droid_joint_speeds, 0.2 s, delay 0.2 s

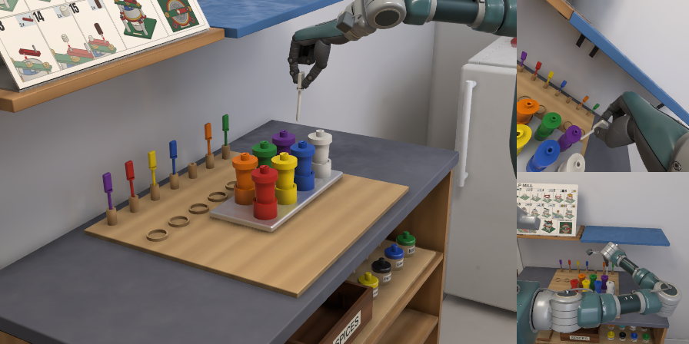R joints 68 73 -63 115 48 -60 51, 587 -286 226, 30 -1 -96, 95 -3 30, 0, tips 16 37 124, 16 56 125, 6 45 63, -10 43 56, -22 42 51. Torso joints 691. Base. Camera -54 961 613, 47 -79 -38, -86 -50 -2

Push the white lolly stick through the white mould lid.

[0.00, 0.02, 0.00, -0.04, 0.11, 0.03, -0.11, 1.00, 0.000, 0.000, 0.000, 0.000, 0.000, 0.000, 0.000, 0.000, 0.000, 0.000, 0.000, 0.000, 0.000, 0.000, 0.000, 0.000, 0.000, 0.000, 0.00]
